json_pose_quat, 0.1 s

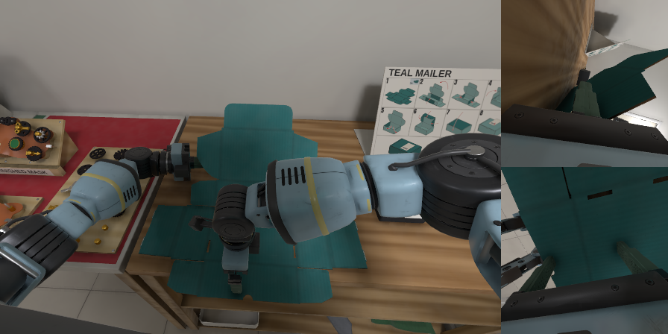R 381 72 815, 0 0 -100, 99 11 0, 109. L 638 192 870, 30 -94 -14, 4 -14 99, 0. Base. Head 9 46. Camera 170 12 1358, 69 11 -72, 16 -99 0
{"right": {"position": [0.381, 0.072, 0.815], "rotation": [0.003, -0.667, -0.745, 0.000], "gripper": 0.109}, "left": {"position": [0.638, 0.192, 0.870], "rotation": [0.647, 0.746, 0.115, 0.102], "gripper": 0.000}, "base": [0.000, 0.000, 0.000], "head": [0.157, 0.805]}

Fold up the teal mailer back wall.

{"right": {"position": [0.382, 0.069, 0.818], "rotation": [0.013, -0.665, -0.747, 0.013]}, "left": {"position": [0.647, 0.206, 0.864], "rotation": [0.643, 0.749, 0.120, 0.107]}}
